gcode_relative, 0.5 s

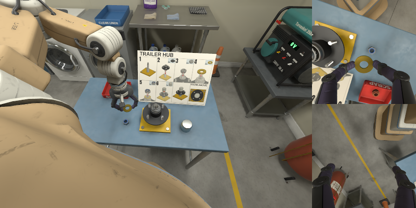R 298 -434 335, 0 0 -100, 0 100 0, 126, tips 0 -74 146, 0 74 147. L 259 345 149, 1 -1 -100, -78 62 -1, 36, tips 0 27 146, 0 -26 146. Base. Head 36 54. Camera 74 43 629, 48 34 -81, 58 -81 0

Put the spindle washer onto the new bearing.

T1 G91 G1 X0.1 Y-0.6 Z-0.2
T2 G91 G1 X67.8 Y-77.9 Z38.5 A0.2 B0.0 C0.5 S21.5
